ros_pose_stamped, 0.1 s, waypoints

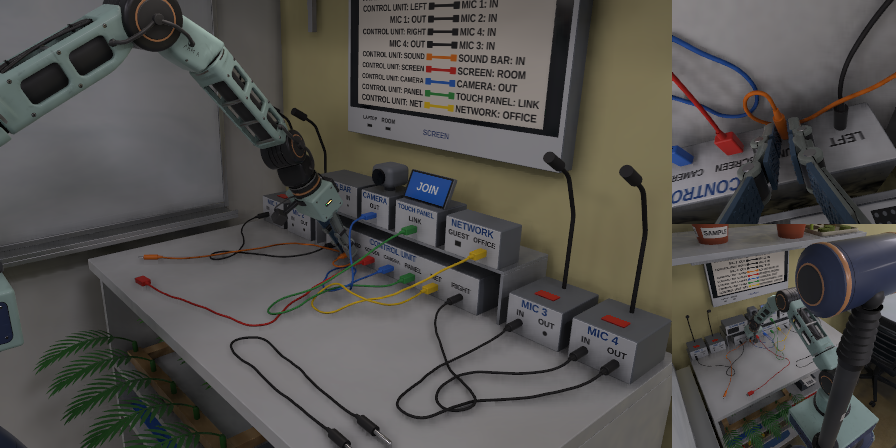R 758 39 857, 55 -1 -84, 0 100 -1, 11. Base. Camera -6 -883 1309, 59 74 -32, 78 -62 0
pose: {position: {x: 0.7583, y: 0.0388, z: 0.8569}, orientation: {x: -0.002, y: 0.958, z: -0.005, w: 0.287}}
gripper: {position: 0.0107}
base: {forward: 0.0000, left: 0.0000, turn_left: 0.000}

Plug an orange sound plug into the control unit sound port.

pose: {position: {x: 0.7582, y: 0.0388, z: 0.8568}, orientation: {x: -0.002, y: 0.957, z: -0.005, w: 0.289}}
gripper: {position: 0.0000}
base: {forward: -0.0001, left: 0.0006, turn_left: 0.000}
